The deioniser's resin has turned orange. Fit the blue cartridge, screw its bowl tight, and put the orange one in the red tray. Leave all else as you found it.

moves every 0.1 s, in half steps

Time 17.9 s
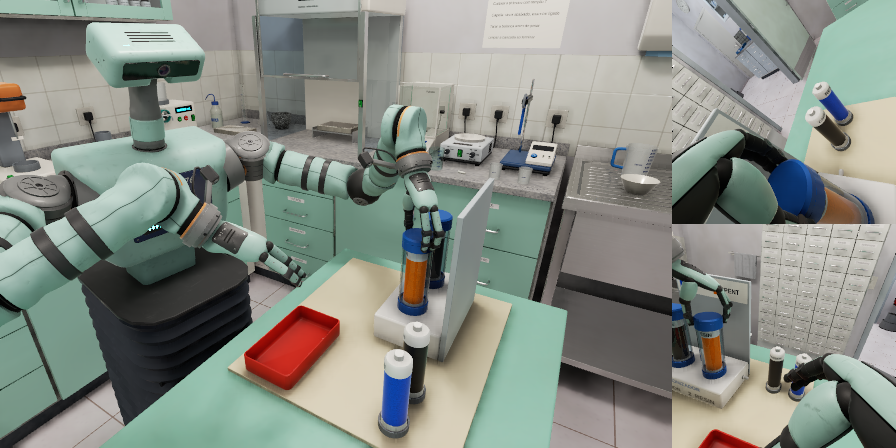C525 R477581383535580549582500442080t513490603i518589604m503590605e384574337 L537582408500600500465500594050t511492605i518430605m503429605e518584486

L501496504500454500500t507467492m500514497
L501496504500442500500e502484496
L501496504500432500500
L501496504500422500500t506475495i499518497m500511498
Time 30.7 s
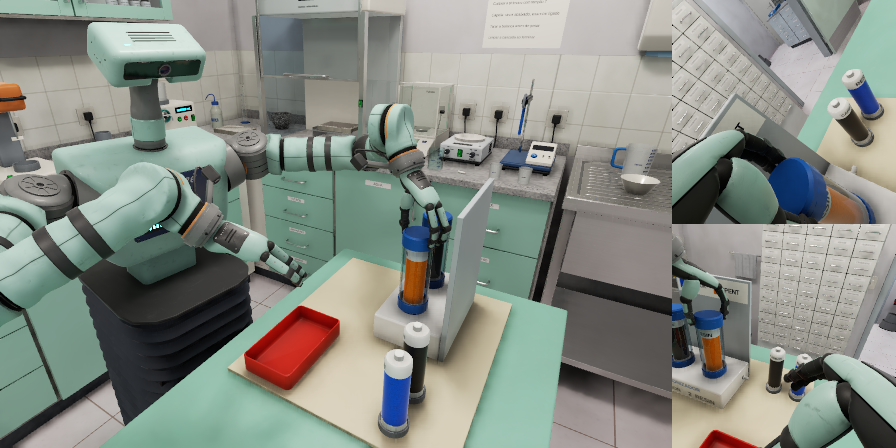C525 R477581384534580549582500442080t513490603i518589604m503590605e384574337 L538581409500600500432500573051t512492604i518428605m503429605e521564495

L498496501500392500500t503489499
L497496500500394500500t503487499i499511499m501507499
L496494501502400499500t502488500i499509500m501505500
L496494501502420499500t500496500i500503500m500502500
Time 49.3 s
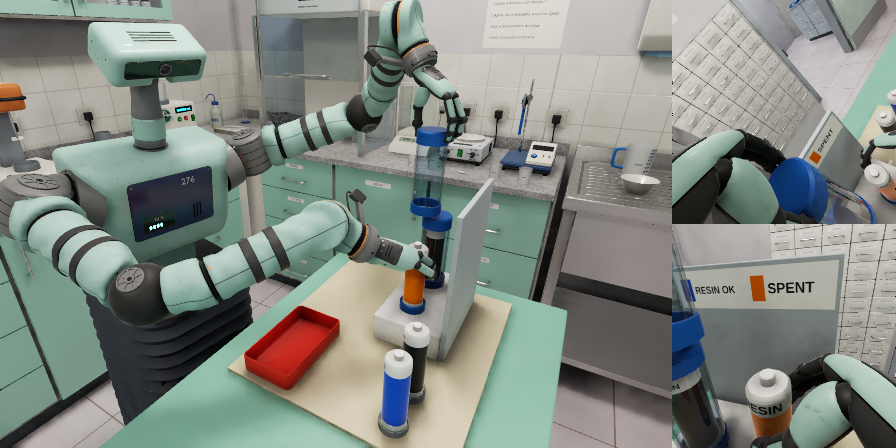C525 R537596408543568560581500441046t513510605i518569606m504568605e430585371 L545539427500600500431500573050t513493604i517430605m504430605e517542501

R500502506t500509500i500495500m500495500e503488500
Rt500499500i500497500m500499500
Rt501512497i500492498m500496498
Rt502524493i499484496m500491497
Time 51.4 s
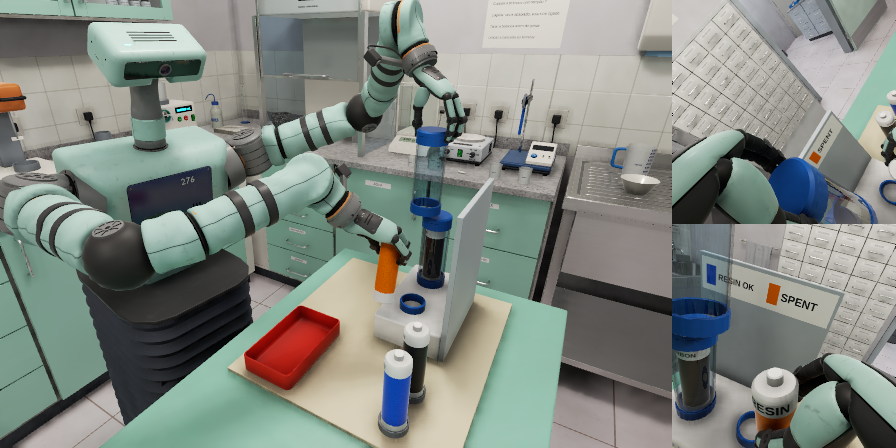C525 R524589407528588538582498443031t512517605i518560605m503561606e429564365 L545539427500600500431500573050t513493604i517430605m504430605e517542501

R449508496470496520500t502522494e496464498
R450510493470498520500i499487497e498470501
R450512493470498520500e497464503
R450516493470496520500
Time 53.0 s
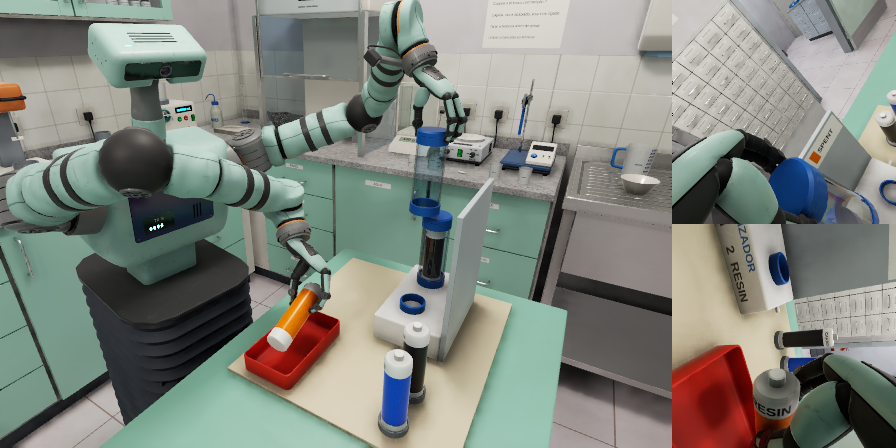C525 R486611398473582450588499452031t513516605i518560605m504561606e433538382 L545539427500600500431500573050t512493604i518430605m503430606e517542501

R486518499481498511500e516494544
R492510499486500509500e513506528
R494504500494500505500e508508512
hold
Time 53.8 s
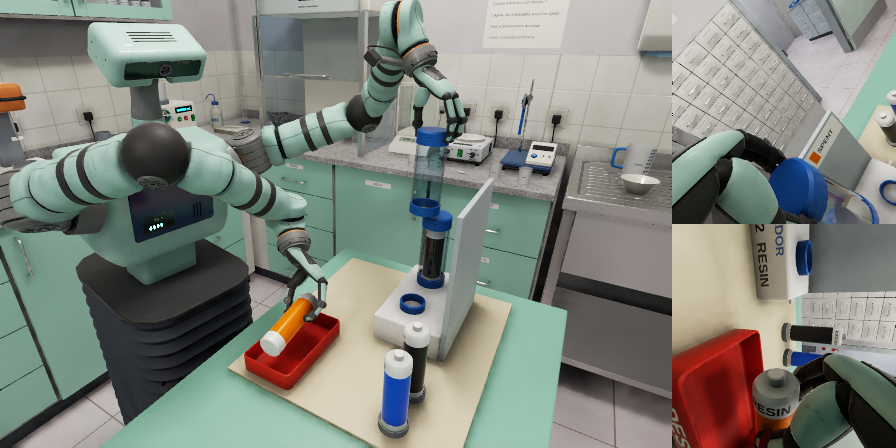C525 R484614398468574441588500452031t513516605i518560605m503560605e436538389 L545539427500600500431500573050t512493604i518430605m503430606e517542501

R498498501500500500500
Lt502474496i499517498
R497498500
R496506501
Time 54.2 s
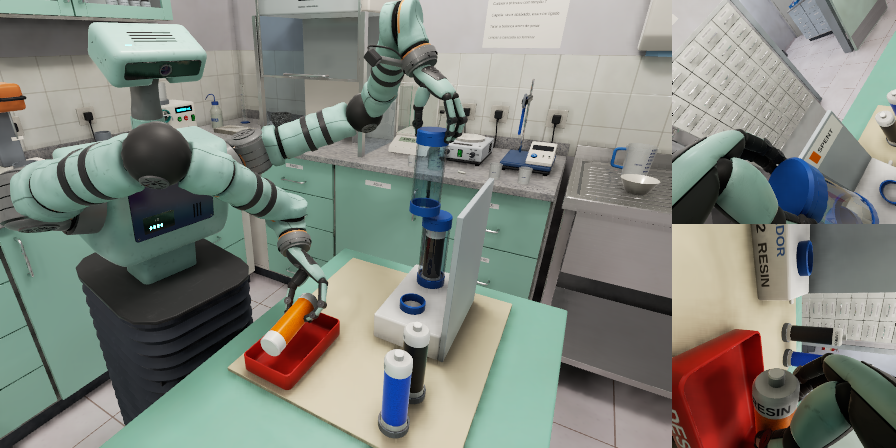C525 R484614398468574441588500452031t513516605i518560605m503560605e436538389 L545539427500600500431500573050t512493604i518430605m503430606e517542501

R496518501
R496532501
R496538501t501515497i499492498m500494498 Lt503473495i499518497
R497536500t500504500i500498500m500498500
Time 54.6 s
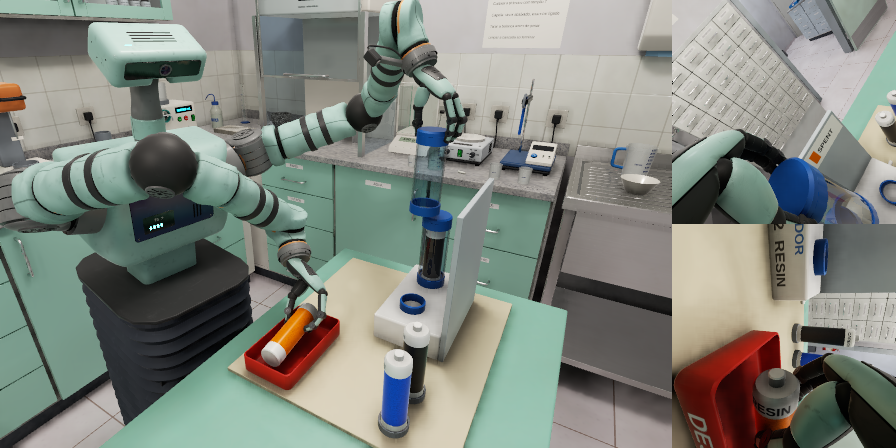C525 R484621398468574441588500452031t513516605i518560605m503561605e438543390 L545539427500600500431500573050t512493604i518430605m503430606e517542501

R497528500t500499500i500501500m500501500
R497518500t500499500i500501500m500501500
R497508500t500499500i500502500m500502500
Rt500498500i500502500m500503500
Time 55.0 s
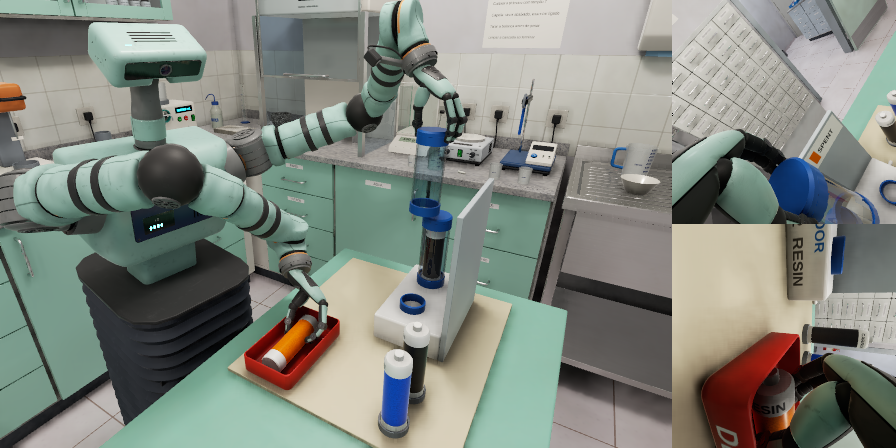C525 R484627398468574441588500452036t513514605i518562606m503562606e439546391 L545539427500600500431500573050t513493604i518430605m503430606e517542501

Rt500495500i500507500m500506500
Rt500494500i500507500m500507500
Rt500496500
hold
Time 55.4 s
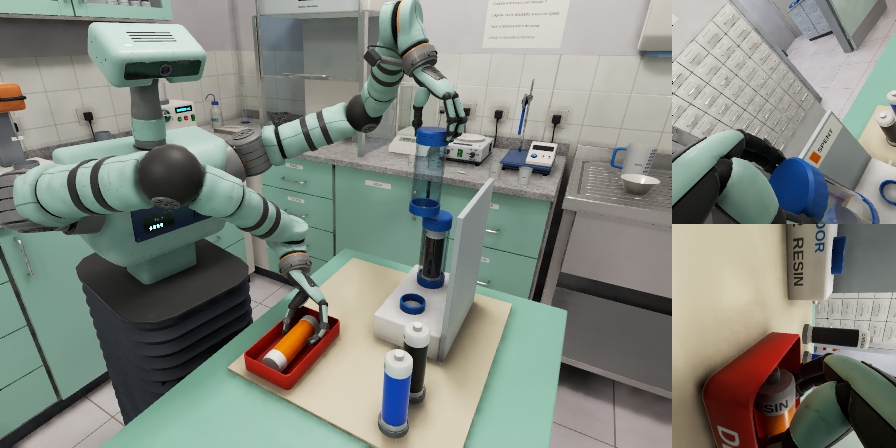C525 R484627398468574441588500452047t513509605i518569606m503569606e439546390 L545539427500600500431500573050t513493604i518430605m503430606e517542501

hold
R497490500t500501500
R497482500i499500500
R497472500502500499500
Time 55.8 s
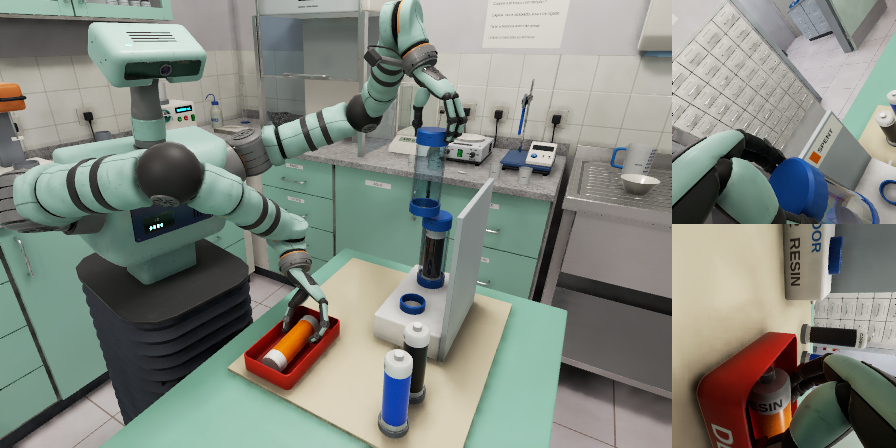C525 R484626398468574441588500452048t513509605i518569606m503570606e439545390 L545539427500600500431500573050t513493604i518430605m503430606e517542501

R497462500 Lt501473495
R498456494506502495500e488482479
R501454489511504491500t500497500i500503500m500503500
R505456478515506487500t500496500i500504500
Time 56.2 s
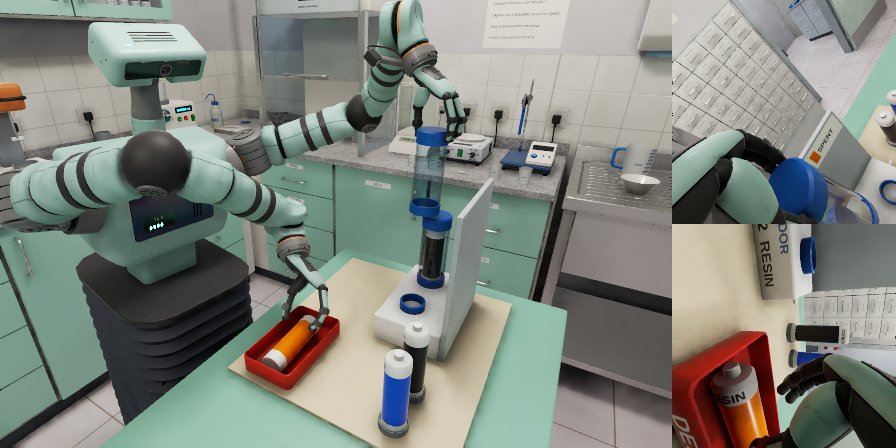C525 R485617397470578445587499451048t513509605i517570606m503570606e436540386 L545539427500600500431500573050t512493604i518430605m503430606e517542501

R510458471519508482500
R513462463523510478500
R515464456525510477500
R517466449526510478500
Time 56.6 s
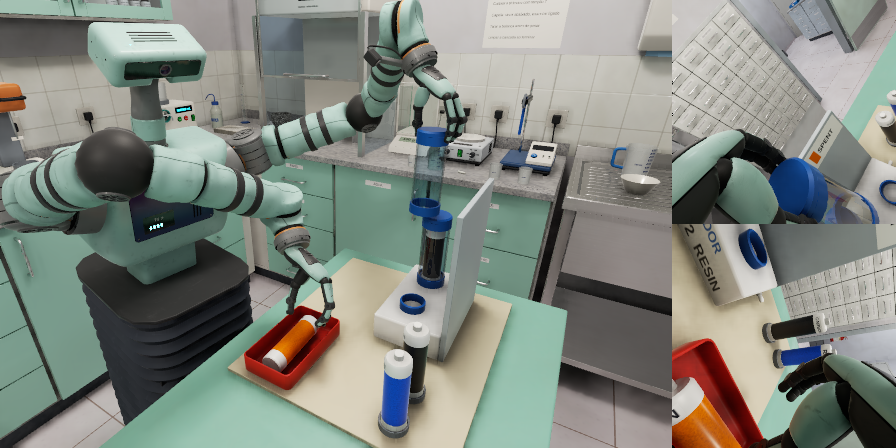C525 R488609390480590461583495445054t513506605i517573606m503573606e428537373 L545539427500600500431500573050t512493604i518430605m503430606e517542501

R520466446526508478500
R522468445526510475500
R522468442526510475500
R523468441525510477500e460536447
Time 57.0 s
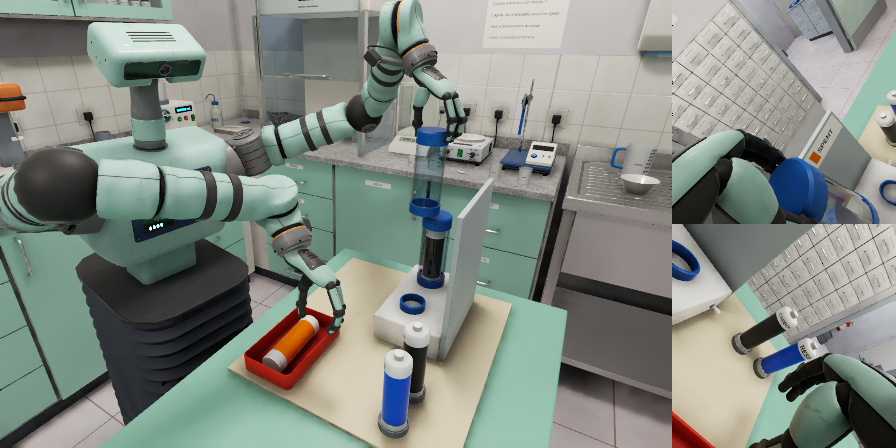C525 R494602378494598482578493437055t513506605i517573606m503573606e418540360 L545539427500600500431500573050t512493604i518430605m503430606e517542501

R523470441525510477500e464536454
R525474442526510475500
R525474442526510475500
R525476442526510475500
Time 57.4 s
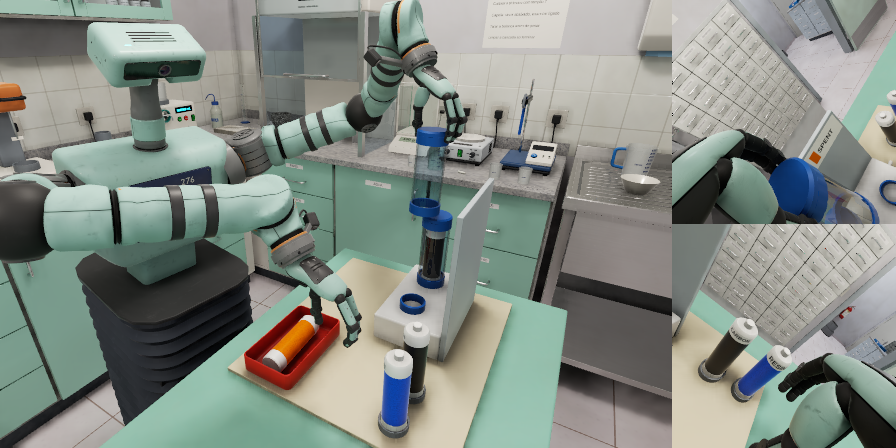C525 R501597366511599501571493430055t513506605i517573606m503573606e411547351 L545539427500600500431500573050t512493604i518430605m503430606e517542501

R526478444526510475500
R526480447525510477500
R525484452525508477500
R526492460525508477500
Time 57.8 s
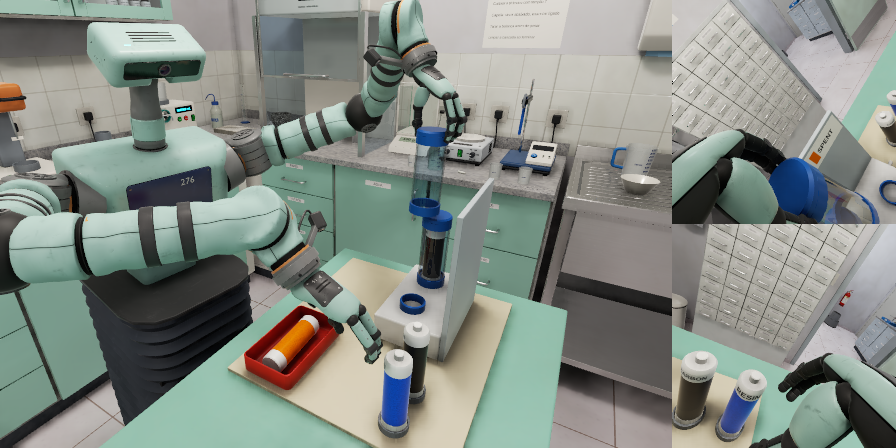C525 R508593354529594520565496424055t513506605i517573606m503573606e407555347 L544539427500600500431500573050t512493604i518430605m503430606e517542501

R523496465525510477500
R518500475520508480500
R513502484516506484500
R506502492511504488500
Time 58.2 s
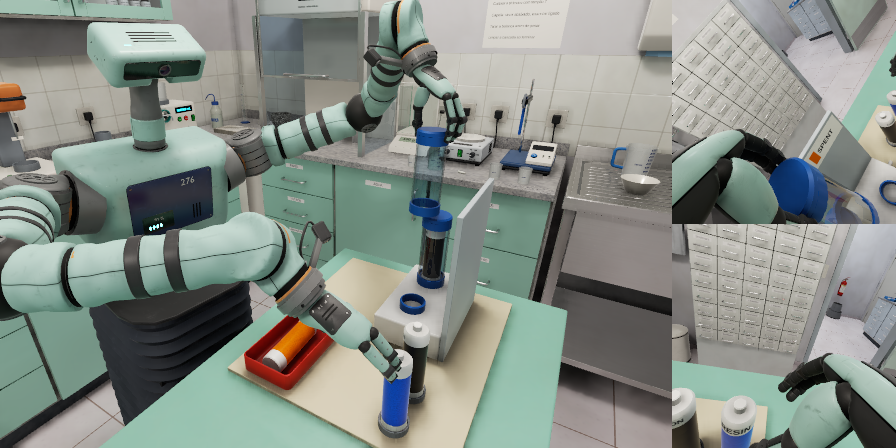C525 R514593349543584532560499420055t513506605i517573606m503573606e406562345 L544539427500600500431500573050t512493604i518430605m503430606e517542501

R503502497506504492500
hold
hold
R497496503500500500500
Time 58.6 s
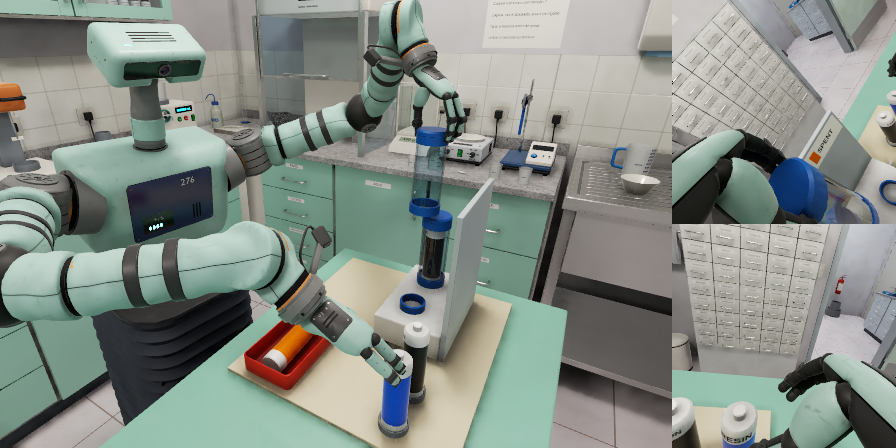C525 R515593348547582533558500419055t513506605i517573606m503573606e405564345 L544539427500600500431500573050t512493604i518430605m503430606e517542501

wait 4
R497498503
hold
hold
hold
R501504504
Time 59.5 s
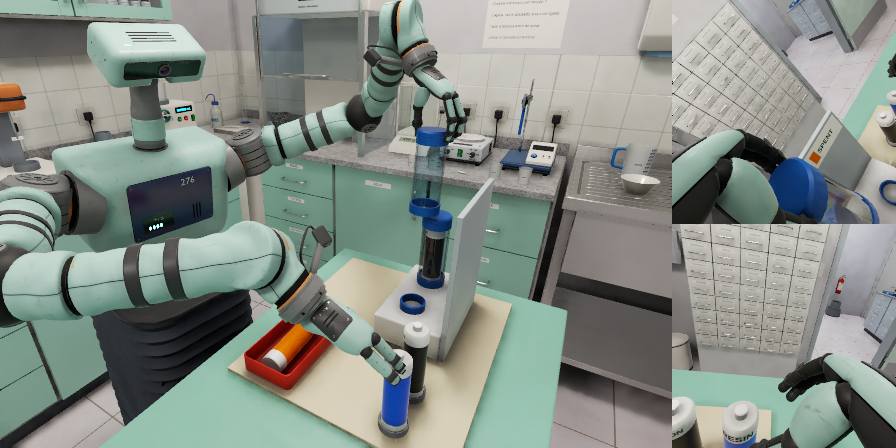C525 R515593349547582533558500419055t513506605i517573606m503573606e405564345 L544539427500600500431500573050t512493604i518430605m503430606e517542501

R506512508
R512522511
R517530514
R519536516
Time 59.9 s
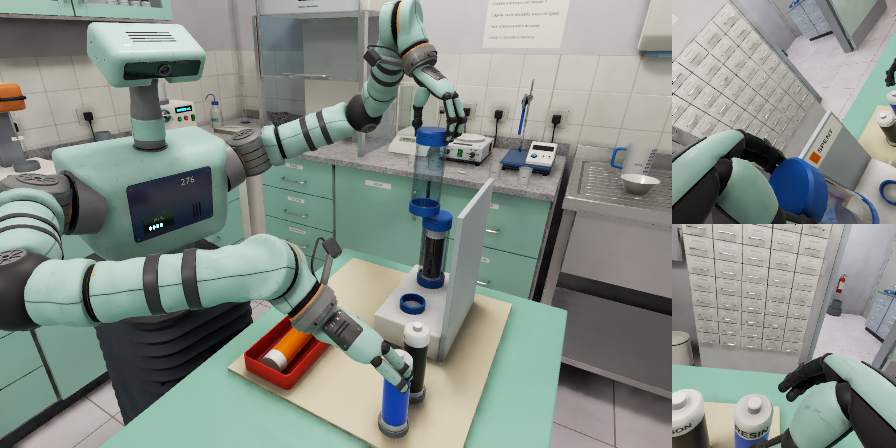C525 R518600351546582534558500419055t513506605i517573606m503573606e409566347 L544539427500600500431500573050t512493604i518430605m503430606e517542501

R520536517t500501500i500498500m500497500
R514528514t500507500i500493500m500491500
R509522511t500510500i500489500m500488500
R505512506t500510500i500489500m500488500
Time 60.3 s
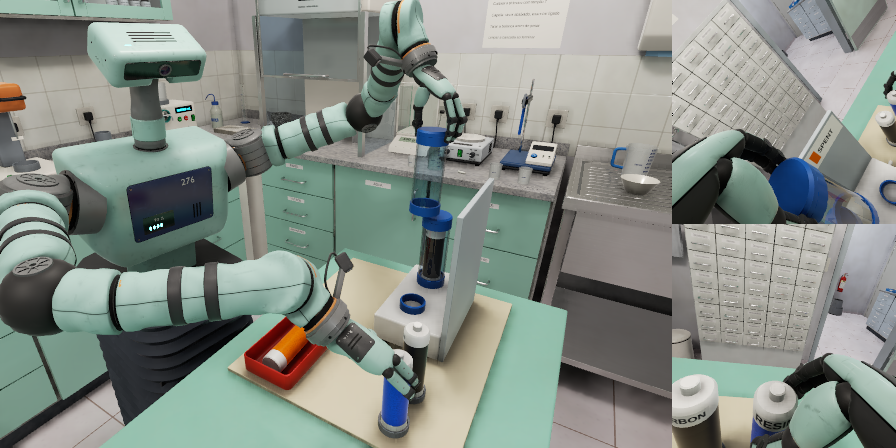C525 R522607354546582534559500419039t513512605i517565606m503563606e413570350 L545539427500600500431500573050t512493604i518430605m503430606e517542501

R501504504t500510500i500495500m500494500
Rt499500500i500494500m500499500
Rt500510498i500493498m500495498
Rt501522494i500485496m500491497
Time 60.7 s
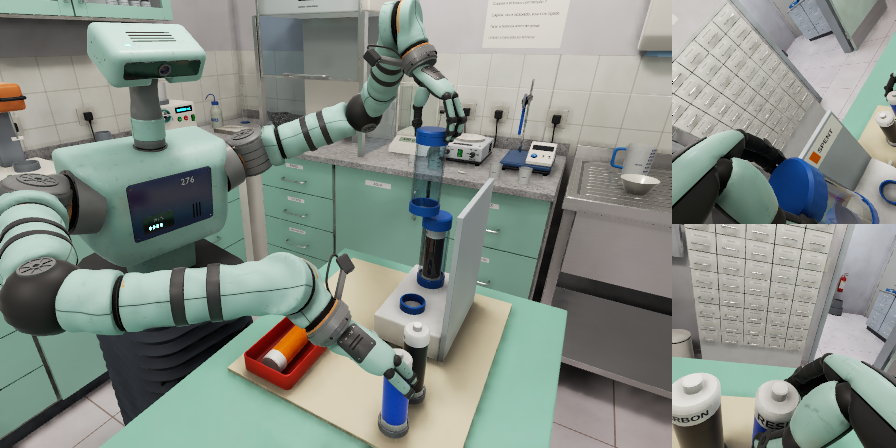C525 R522607354547582533558500419033t513514605i518560606m503561606e413571350 L544539427500600500431500573050t512493604i518430605m503430606e517542501

Rt502530490i500482494m500489496
Rt502528491i499483495
Rt502528491i499481494m501487496
Rt501526492i499482495
R497492500t501525493i499483496m501488497
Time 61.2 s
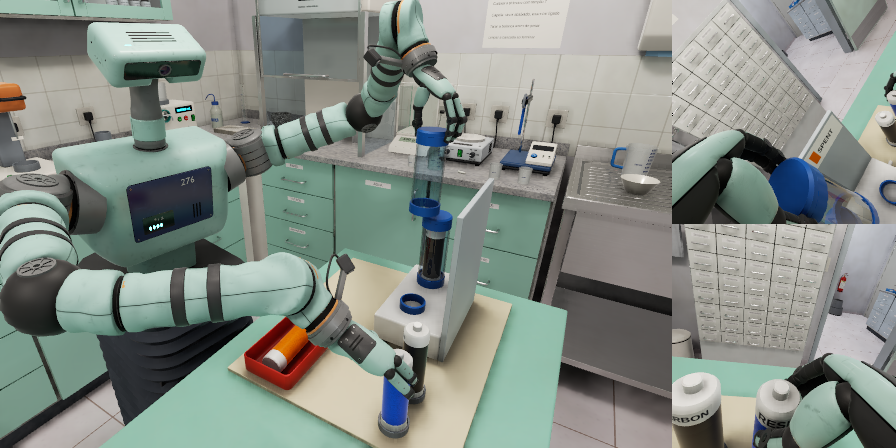C525 R522607354547582533558500419030t514516605i518559605m503560605e413571350 L544539427500600500431500573050t512493604i518430605m503430606e517542501

R497488500t501523494i499486496m500490497
R497480503t501521495i499487497
R494472505t501518496i500489497m500492498
R490464516500496500500t501516497i500491498
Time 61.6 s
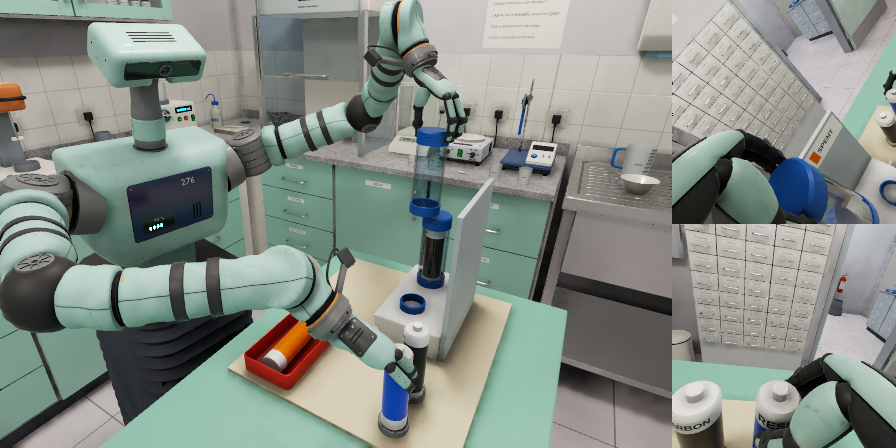C525 R522604354547582533558500419031t513515605i517559606m503559606e413569350 L545539427500600500431500573050t512493604i518430605m503430606e517542501

R487458532500494500500t501514497m501493498
R489456552500492500500i500492498
R491458570498488501500t501514497e512484508
R501458585498486501500t501516497i500491498
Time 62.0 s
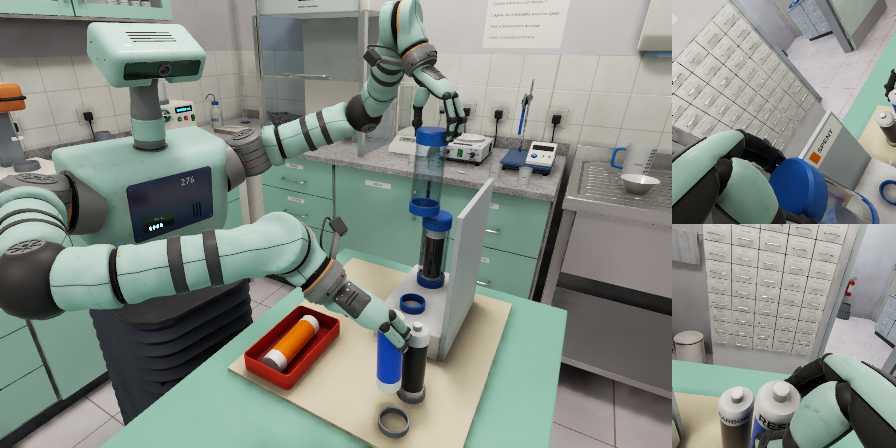C525 R521595365544582536564499423032t513515605i518559605m503559606e413564350 L544539427500600500431500573050t512493604i518430605m503430606e517542501

R510460596500486503500t501519496i499490497m500492497
R521464600500486503500t501521495i499489497
R529468599498486501500
R534472597498486501500t502522495i500488497
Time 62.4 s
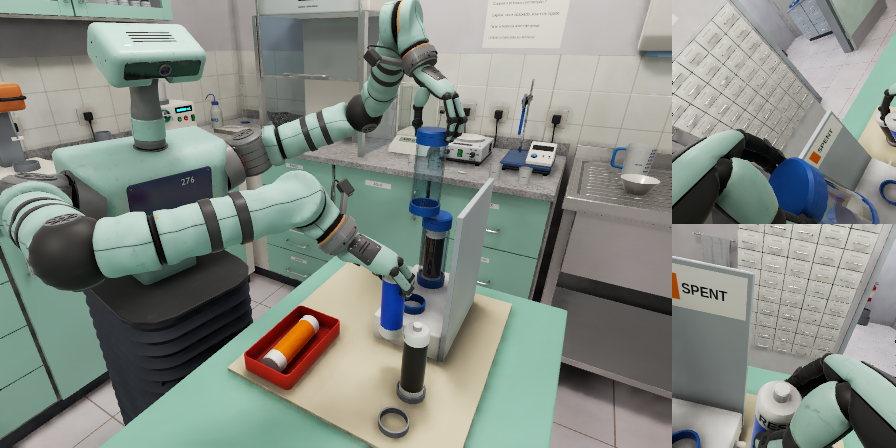C525 R525588387538584539571500430031t513515605i517559605m503559606e422559358 L545539427500600500431500573050t512493604i518430605m503430606e517542501

R539476593498486501500
R541480580500488500500
R539486564499488498500t501521495m501491497
R527492545499490498500
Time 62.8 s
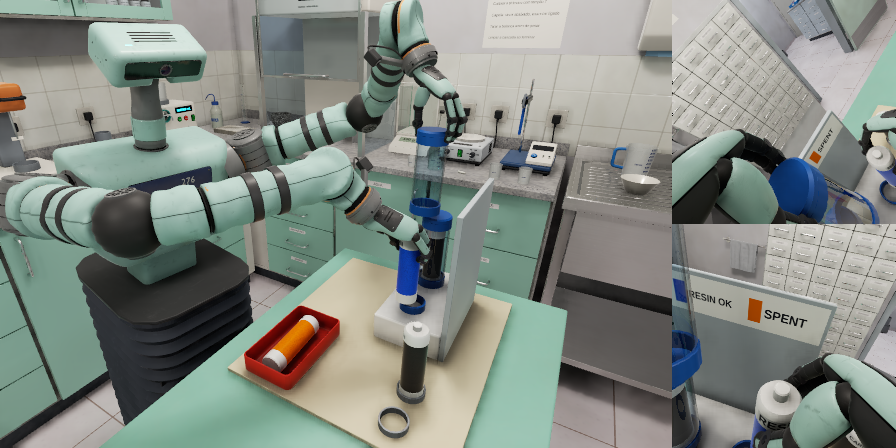C525 R535585405533584542578500438031t513515605i518559605m503559606e433556372 L545539427500600500431500573050t512493604i518430605m503430606e517542501

R518494527
R506494510500498500500
R498496501
hold
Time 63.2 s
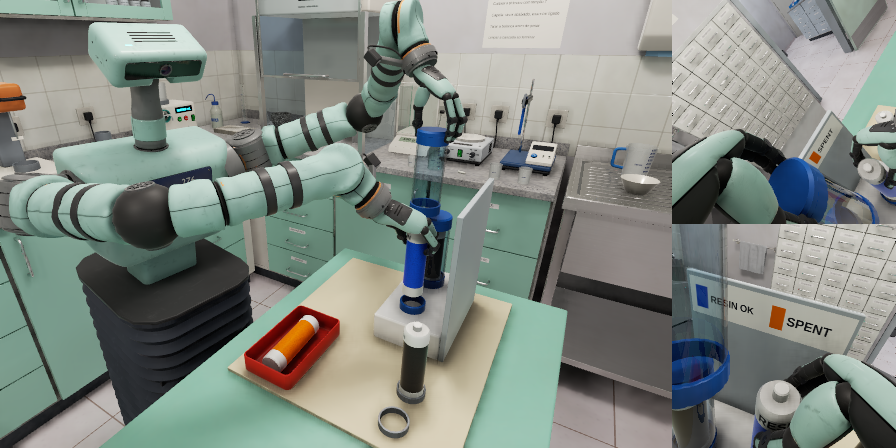C525 R538585409532585543580501440031t513515605i518559605m504559606e435556376 L545539427500600500431500573050t512493604i518430605m503430606e517542501

hold
hold
hold
R497498500
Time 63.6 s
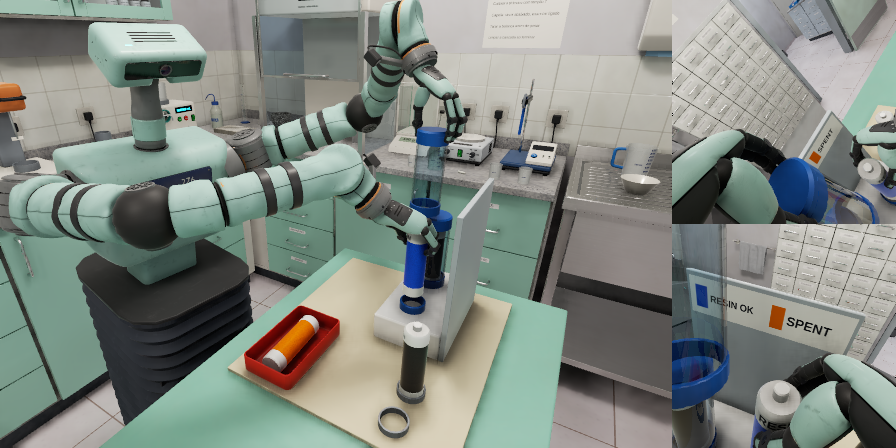C525 R538585409532585543580500440031t513515605i518559605m504559606e435556376 L545539427500600500431500573050t512493604i518430605m503430606e517542501

R496504498t502520495i499489497m500492497
R496510498502500499500
R497514497
R496516498
